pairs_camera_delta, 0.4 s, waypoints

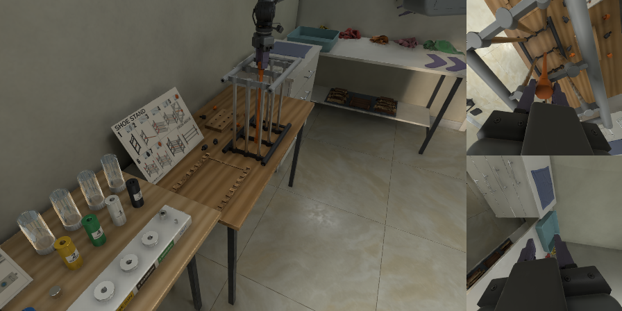R 1103 -956 1853, -68 6 73, -41 -86 -31, 40. L 124 -398 1221, -1 79 61, -42 -56 72, 35. Base. Camera 862, 0 -78 -62

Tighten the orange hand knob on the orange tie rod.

L: position x=+0 y=+0 z=+1 rotation rx=-0.2 ry=+32.9 rz=+26.0 grip=-8 | base forward=+0 left=+0 turn_left=+0.0
